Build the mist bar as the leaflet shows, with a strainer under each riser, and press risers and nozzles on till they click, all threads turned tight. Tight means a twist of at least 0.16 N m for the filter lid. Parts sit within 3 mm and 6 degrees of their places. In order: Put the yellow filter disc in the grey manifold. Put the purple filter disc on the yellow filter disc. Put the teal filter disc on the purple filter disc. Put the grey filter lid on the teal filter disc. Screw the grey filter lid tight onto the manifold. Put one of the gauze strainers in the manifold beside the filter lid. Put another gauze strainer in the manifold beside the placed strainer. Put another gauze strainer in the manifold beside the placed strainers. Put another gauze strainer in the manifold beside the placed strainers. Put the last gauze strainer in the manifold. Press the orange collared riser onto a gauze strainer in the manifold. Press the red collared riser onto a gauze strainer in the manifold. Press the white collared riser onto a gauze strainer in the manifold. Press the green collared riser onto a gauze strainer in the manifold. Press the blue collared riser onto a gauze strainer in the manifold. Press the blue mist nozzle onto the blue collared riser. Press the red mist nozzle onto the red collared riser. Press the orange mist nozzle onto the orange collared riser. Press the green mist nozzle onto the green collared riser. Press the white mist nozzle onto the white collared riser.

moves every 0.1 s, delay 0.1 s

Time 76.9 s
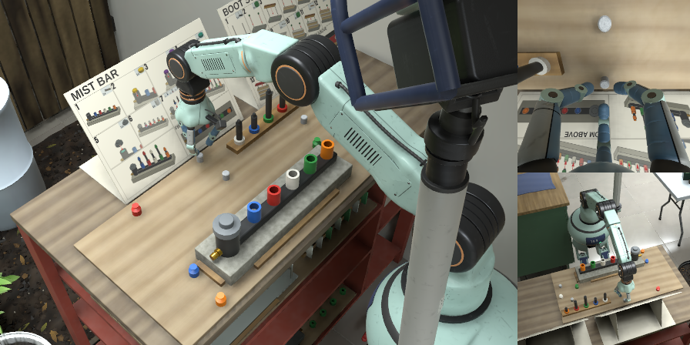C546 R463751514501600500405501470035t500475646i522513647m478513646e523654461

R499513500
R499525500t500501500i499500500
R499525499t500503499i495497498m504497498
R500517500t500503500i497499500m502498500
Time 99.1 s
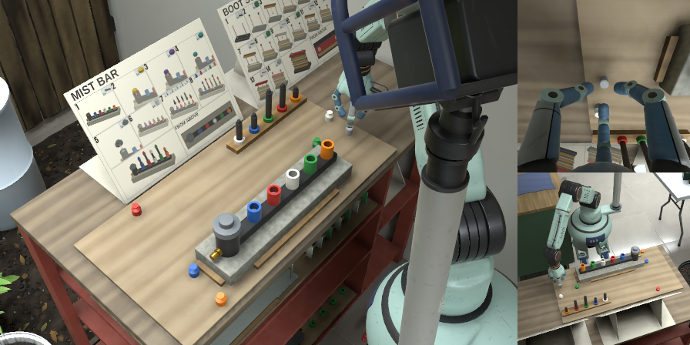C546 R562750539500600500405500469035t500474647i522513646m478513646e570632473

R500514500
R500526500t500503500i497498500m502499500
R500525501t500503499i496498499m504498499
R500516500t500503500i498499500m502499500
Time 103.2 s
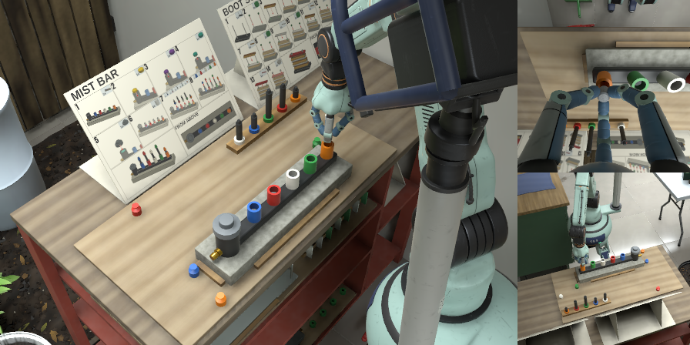C546 R543732503500600500405500469013t500485646i513508645m487507646e565611443

R500508500
R500508500
R500505500
R500502500
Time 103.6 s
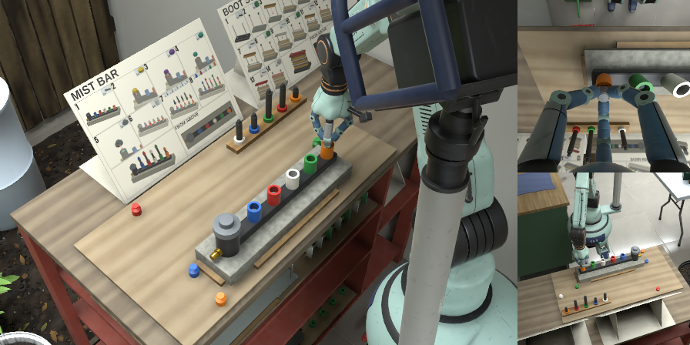C546 R543736503500600500405500469013t500485646i513508645m487507646e565612445

hold
hold
Rt500506498i495496498m507497497
Rt500502499i498499499m503499499
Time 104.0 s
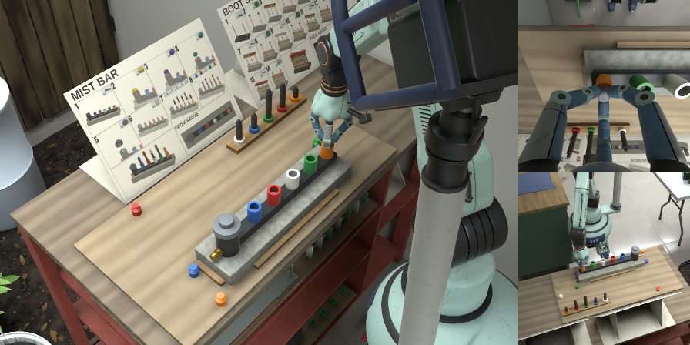C546 R543736503500600500405500469014t500485646i513508645m487507646e565612445

Rt500499500i501501500m499500500
Rt500496500i502502500m497501500
Rt500496500i503502500m496502500
hold
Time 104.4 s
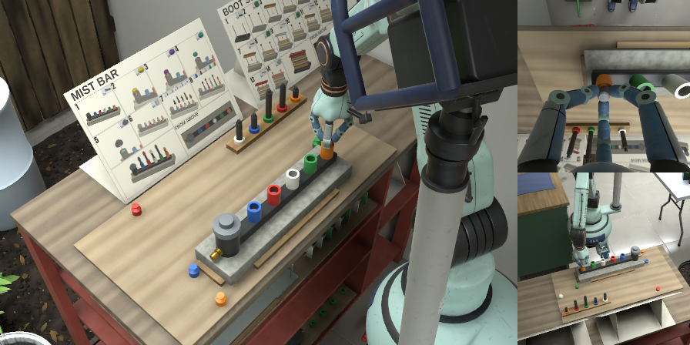C546 R543736503500600500405500469019t500482646i515509646m485508646e565612445

Rt500498500i502501500m497502500
Rt500498500i502501500
R500498500t500496500i504502500m496502500
R499489504i504502501
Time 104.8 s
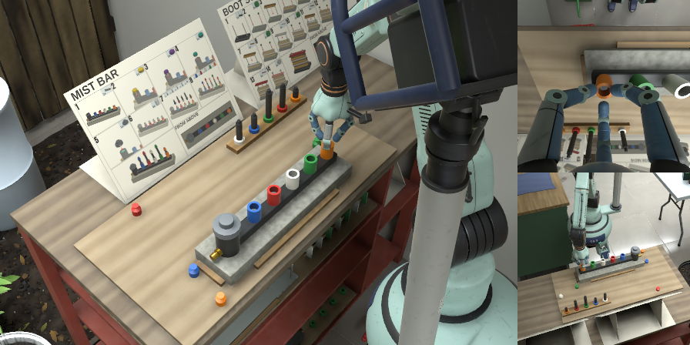C546 R543736503500600500405500469026t500479646i518511646m482510646e565612445

R498481512
R494482527
R491489541
R489497548
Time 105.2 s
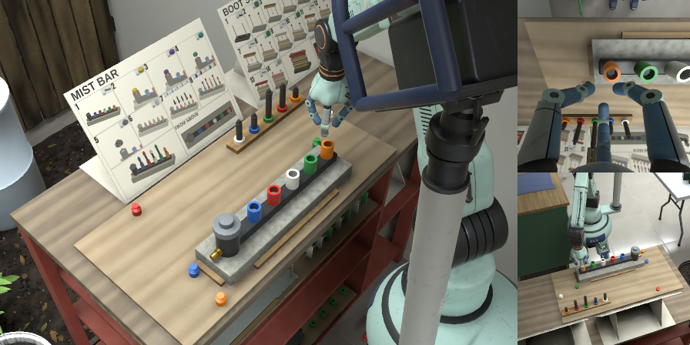C546 R540729514500600500405500469031t500477646i521512647m479512646e564614448

R488501550
R489503549
R490505548
R489507548
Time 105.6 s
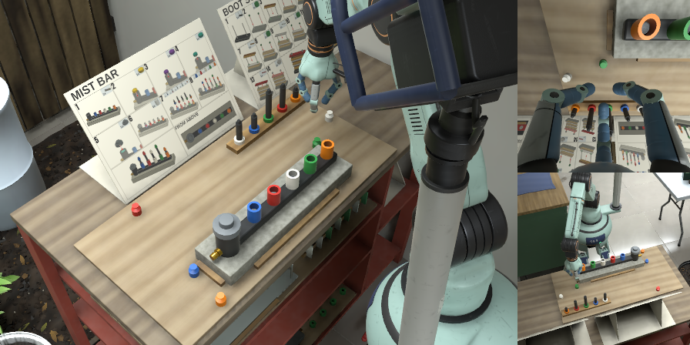C546 R535730535500600499405500469031t500477646i521512647m479512646e560626463

R489510548
R489512548
R489514547
R490517546
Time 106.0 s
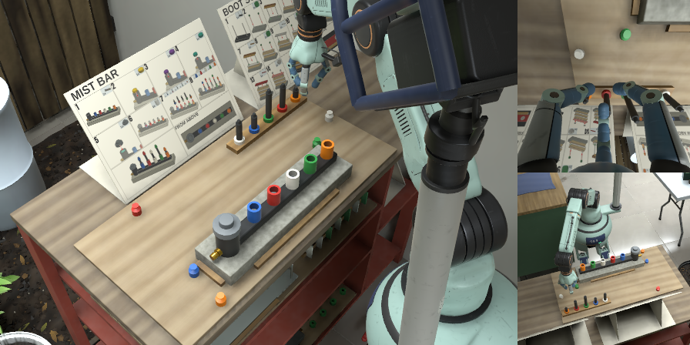C546 R531735556500600499405500469031t500477646i521512647m479512646e557644478

R490519544
R492521535
R494521524
R497513513
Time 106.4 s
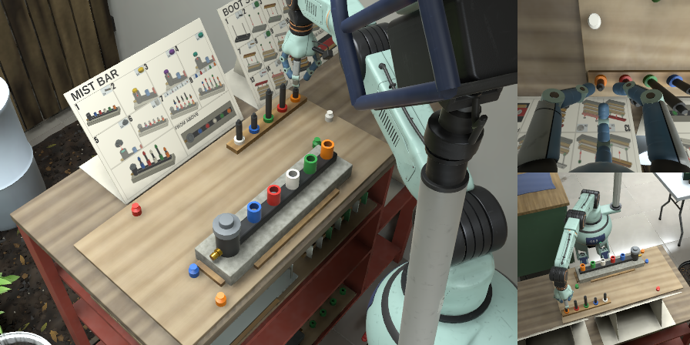C546 R527743571500600499405500469031t500477646i521512647m479512646e555669489

R499505504501500500500
hold
hold
R499513500
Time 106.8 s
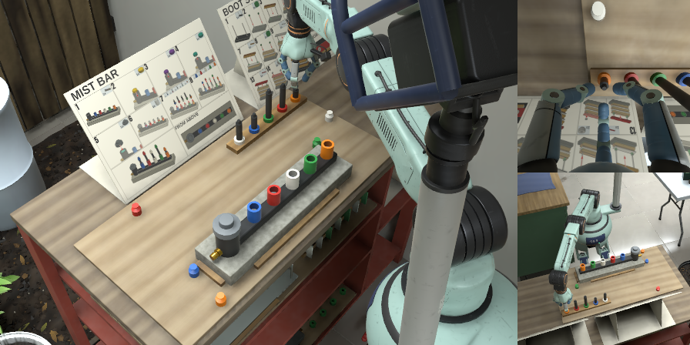C546 R527744572500600500405500469031t500477646i521512647m479512646e555672490

R499525500t500502501i498498500m502499501
R499525500t500503499i495497498m504498498
R500516501t500502500i498499500m502499500
R500508500t500505498i493496497m507496497
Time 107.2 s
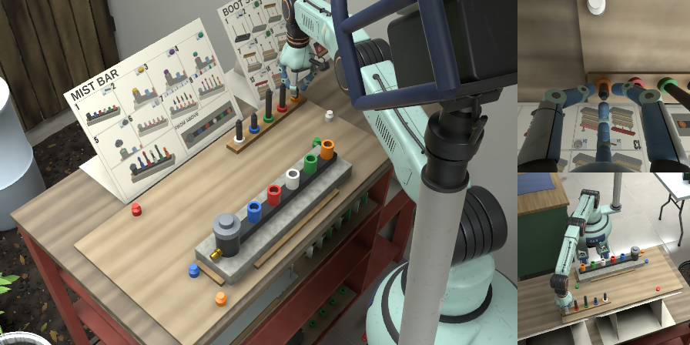C546 R527754572500600500405500469025t500479646i518510646m482510645e555676491

Rt500499501i501501501m499501501
R500500500t500504499i494496498m506497498
Rt500502502i499499502m501500502
Rt500503501i498499501m502499501
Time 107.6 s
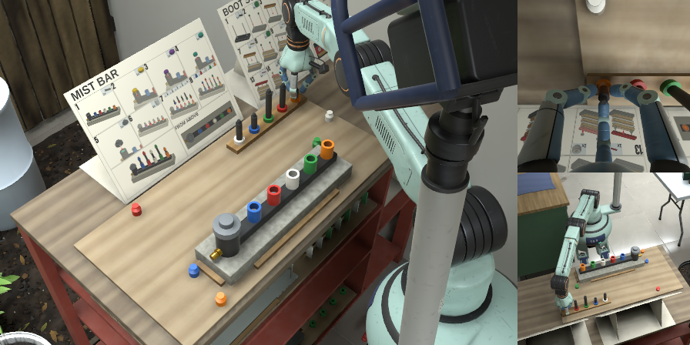C546 R527754572500600500405500469018t500482646i514508645m486508645e555676491

Rt500503501i498499502m501499502
Rt500505500i496498500m503498500
Rm504498500
Rt500504498i494497497m505497497
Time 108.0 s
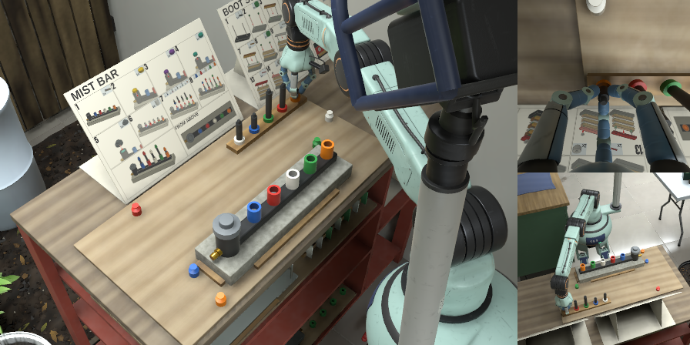C546 R527754572500600500405500469014t500485647i513508647m487508647e555676491

Rt500508495i490494493m510494494
Rt500510494i487492491m512493492
Ri488492492
hold
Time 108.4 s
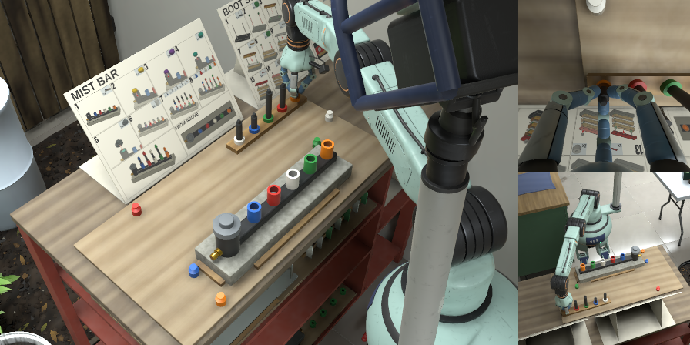C546 R527754572500600500405500469012t500486646i512507646m488507646e555676491

Rm511494494
hold
hold
R500486499
R501473496
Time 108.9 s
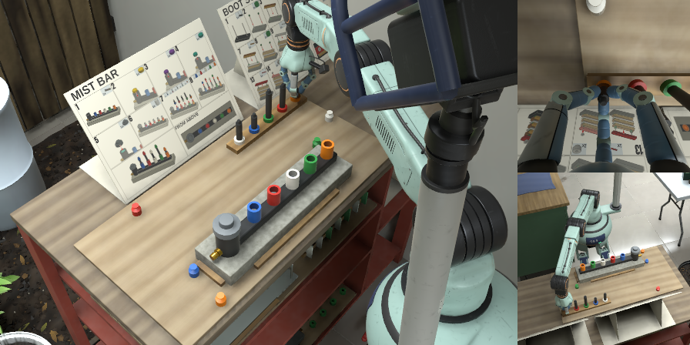C546 R527752571500600500405500469012t500486646i512507646m488507646e555674491

R504470482
R507475467
R510477457t500510495i488492493m512493493
R511480452t500512494i486491492m514492492
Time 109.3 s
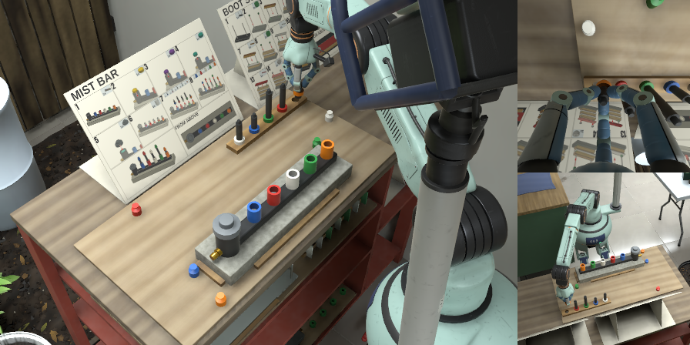C546 R530741559500600501405500469012t500486646i512507646m488507646e556650481

R511482451t500513493i484490490m516491491
R511482451t500514493i483489490m516491490
R511483451
R511483450
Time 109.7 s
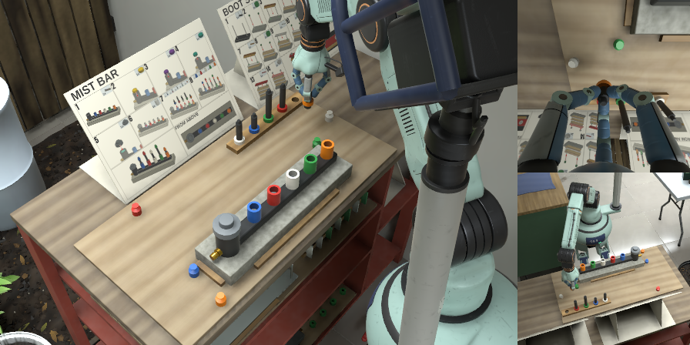C546 R534733538500600501405500469011t500486646i511507646m488507645e560628466

R511483451
R511483451
R511483450
R510485452
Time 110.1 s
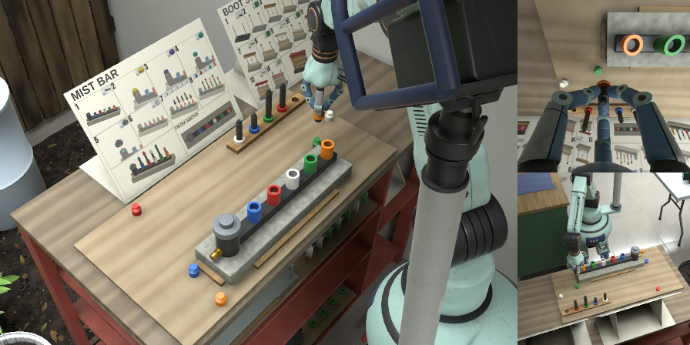C546 R539726517500600501405500469011t500486646i511507646m488507646e564614448

R509492459
R507500468
R504503481t500513493i485490490m514492491
Rt500510495i489492493m511494494
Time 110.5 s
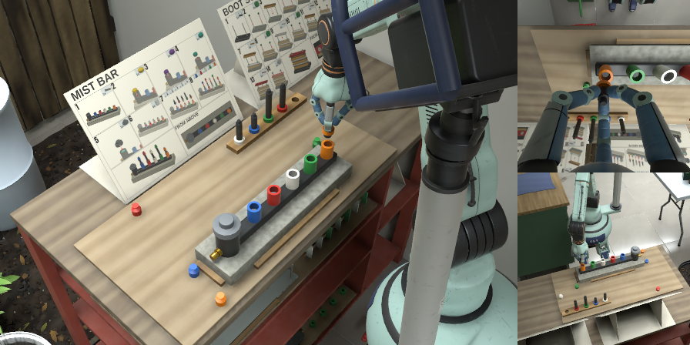C546 R543724503500600501405500469011t500486646i511507646m488507645e568609438

hold
hold
R499505501498500498500
R499510501497500497500
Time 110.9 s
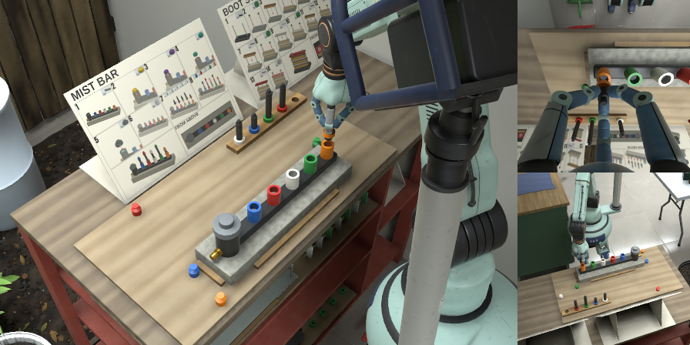C546 R543725503501600499405501469012t500486646i512507646m488507646e567609439

R499510502
R500508501500500499500
R500508499
R500508499
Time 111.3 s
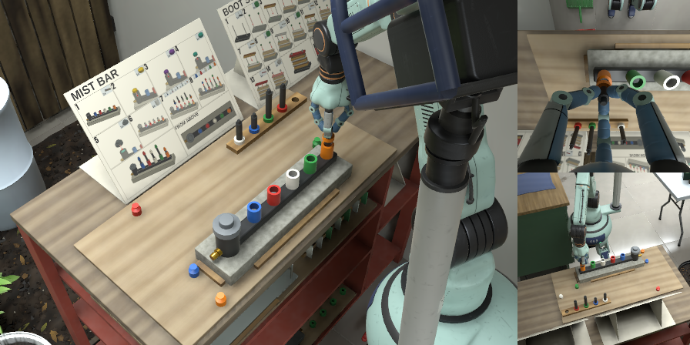C546 R542729503503600498405502469012t500486646i512507646m488507646e565611442

R500505500
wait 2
R500500500
R500501500m511493494
R500504500t500511494i487491492m512493493
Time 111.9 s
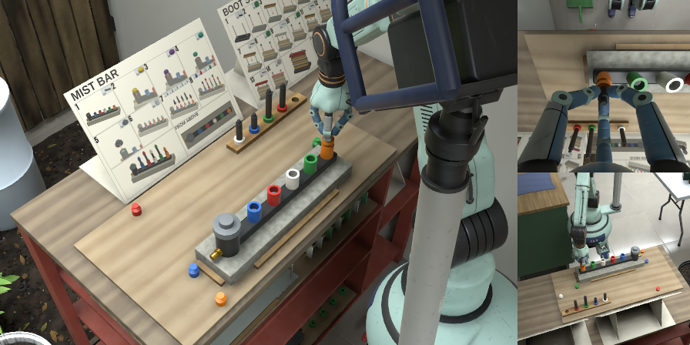C546 R542731503503600498405502469012t500486646i512507646m488507646e565611443

R500507500
R500509500
R500510500t500512494i486490491m513492493
R499513501t500514493i484489490m514491492
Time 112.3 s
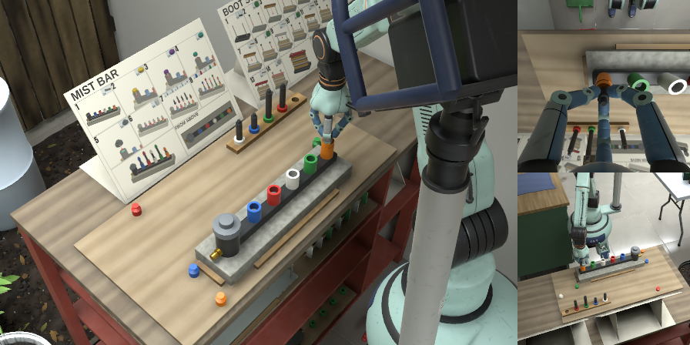C546 R542732503503600498405502469011t500486645i512506645m489507645e565612444

R500515501t500515492i481490488m517490489
R500514501t500516492i480489488m518490489
hold
Rm517490490
hold
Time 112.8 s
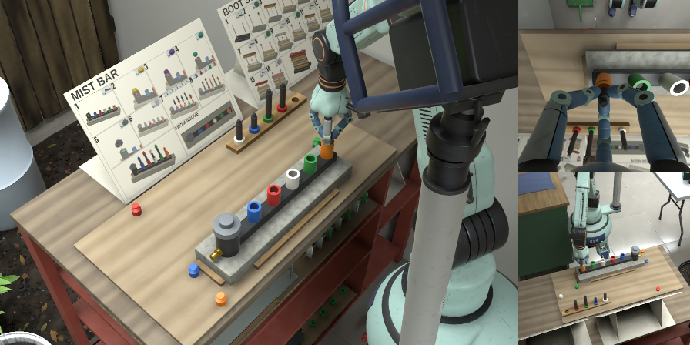C546 R542733503503600498405502469010t500486645i512506645m490506643e564612445

R500511500
R500505500
R500498500
R500497500
hold
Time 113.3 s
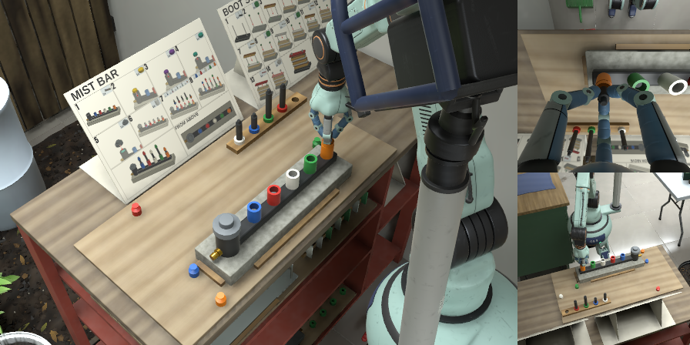C546 R542732503503600498405502469011t500486646i512507646m489507645e565612444

hold
Rt500508496i489494494m509494495
Rt500500499i499500500m501500500
Rt500498500i502501500m498501500
Rt500496500i503502500m497502500
Rt500495500i505503500m495503500
Rt500495500i505503500m494503501
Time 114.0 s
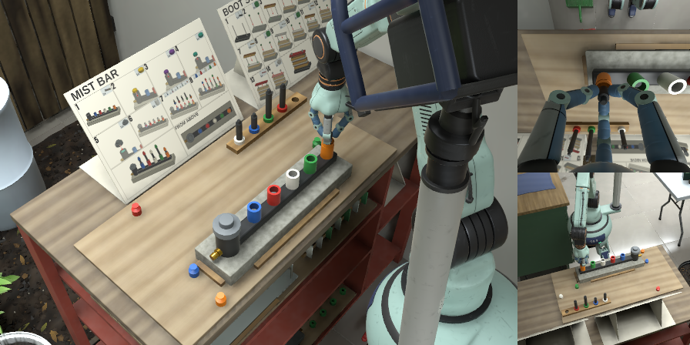C546 R542732503503600498405502469018t500482646i515508646m487508645e565612444

hold
hold
R500493500
R500480500
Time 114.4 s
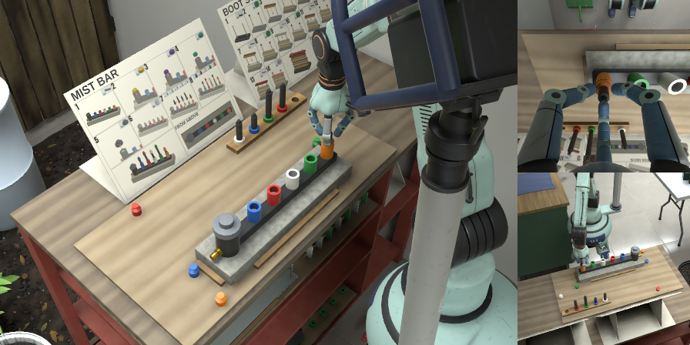C546 R542732503503600498405502469027t500478646i519511646m482510646e565611443

R498469506t500498500i501501500m498501500
R494464515
R489471527
R483484538500500501500
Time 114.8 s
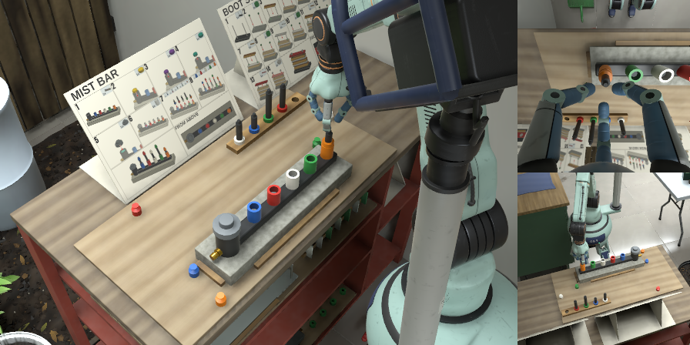C546 R541718507503600498405502469030t500476646i520511646m480511646e566610441

R480497545
R480504547
R481507547501500501500
R481510546
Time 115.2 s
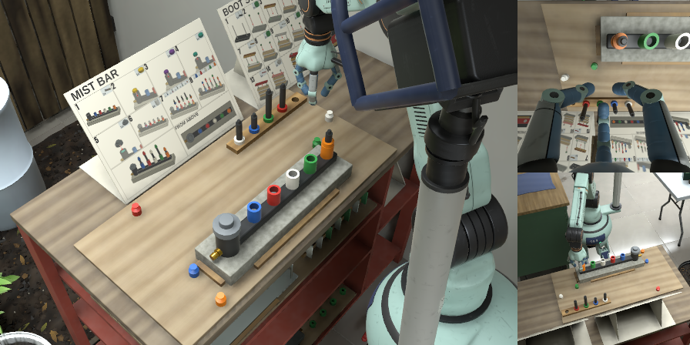C546 R532717526502600498405501469031t500476646i520512646m480512646e560620456

R481513546
R480516545502500501500
R481518544
R482521543
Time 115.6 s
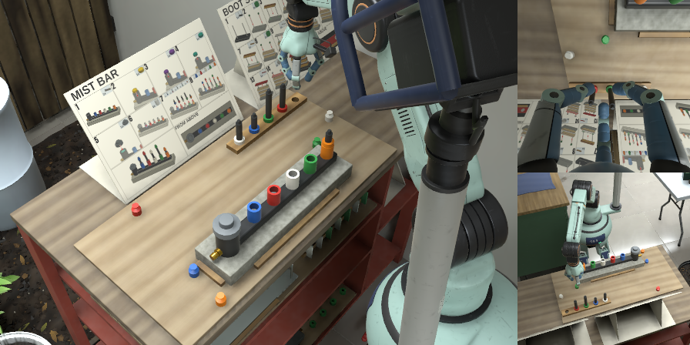C546 R524722546501600499405501469031t500476646i520512646m480512646e554637472

R484524538501500501500
R488524528
R493519517502500501500
hold
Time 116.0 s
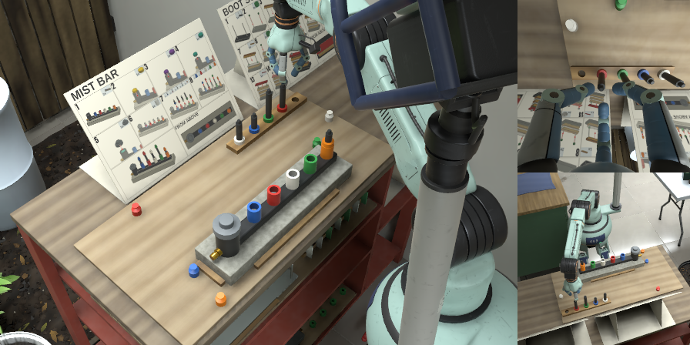C546 R518732560501600499405500469031t500476646i520512646m480512646e551655482

hold
R500500500
hold
hold
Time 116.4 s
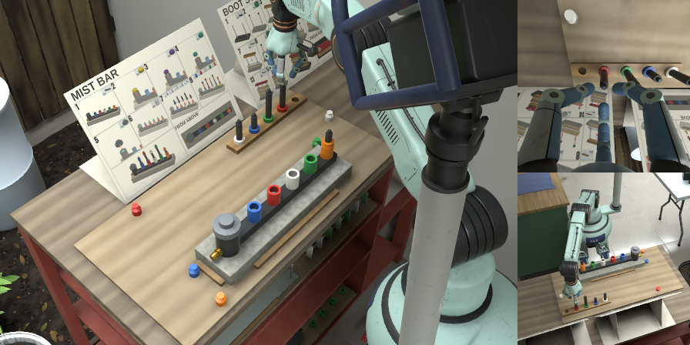C546 R517733561500600500405500469031t500476646i520512646m480512646e551655482

R500515500
R500531500
R500538500
R499535500t500501500
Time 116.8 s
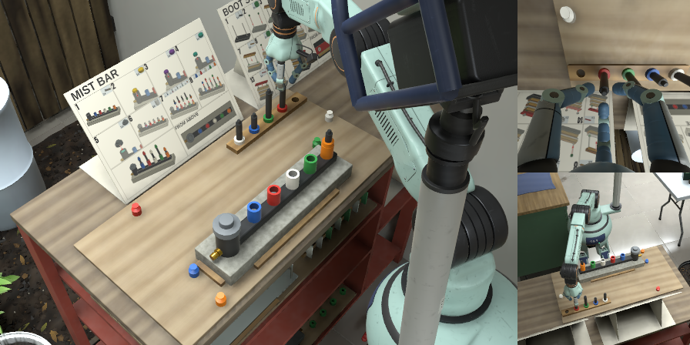C546 R517742561500600500405500469031t500476646i520512646m480512646e550659483

R500527500t500504499i495497498m504498498
R500518500t500503500i498499500m502499500
R500508500t500504499i494497498m506497498
Rt500500501i500500501m500500501
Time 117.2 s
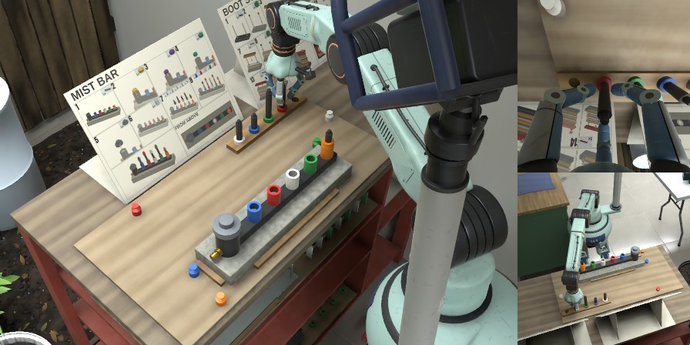C546 R517752561500600500405500469025t500479646i518510646m482510645e549663485

R500500500t500504498i495497498m505497498
Rt500503501i499499502m501499502
Ri498499502m506497502
Rt500502502i498499502m501499502
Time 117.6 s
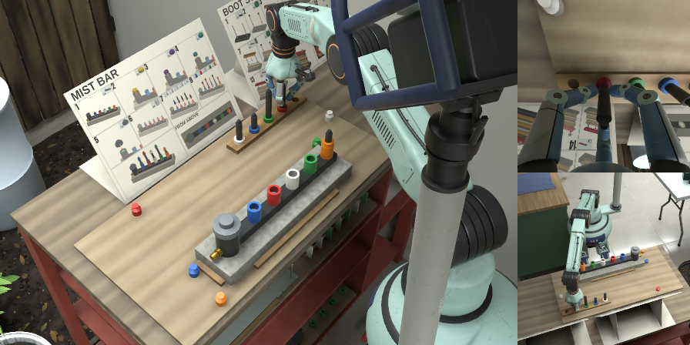C546 R517752561500600500405500469018t500483646i515508646m485509646e549663485

Rt500504500i496498500m504498500
Rt500501500i498499499m502499499
Rt500506497i492495495m509495495
Rt500511494i485491491m515491491
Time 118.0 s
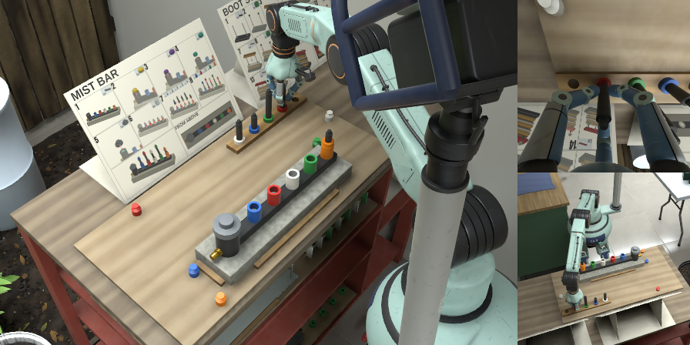C546 R517752561500600500405500469015t500484647i514508647m488507647e549663485

Rt500514492i481489488m519489488
Rt500511494i485491491m515491491
Rt500509496i488493493m512493494
hold
